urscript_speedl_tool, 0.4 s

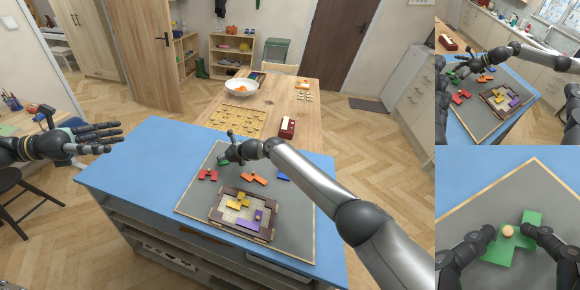R 35 589 618, -38 69 62, 83 -4 56, 27, tips 0 -23 145, 23 102 129, 0 22 146, -23 102 129. L -270 298 369, 96 7 28, 29 -35 -89, 126, tips 0 76 145, 23 -74 147, 0 -74 147, -23 -74 147. Camera 1493, 0 65 76, 100 0 0

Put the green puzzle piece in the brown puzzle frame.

speedl(in_tool([-0.005, -0.001, 0.007, 0.00, 0.00, 0.00]), a=5) # right
rq_move(224) # right
set_thumb([0.000, 0.011, 0.000]) # right
set_index([0.000, 0.000, 0.000]) # right
set_middle([0.000, -0.011, 0.000]) # right
set_ring([0.000, 0.000, 0.000]) # right
speedl(in_tool([0.000, 0.000, 0.000, 0.00, 0.00, 0.00]), a=5) # left
rq_move(0) # left
set_thumb([0.000, 0.000, 0.000]) # left
set_index([0.000, 0.000, 0.000]) # left
set_middle([0.000, 0.000, 0.000]) # left
set_ring([0.000, 0.000, 0.000]) # left
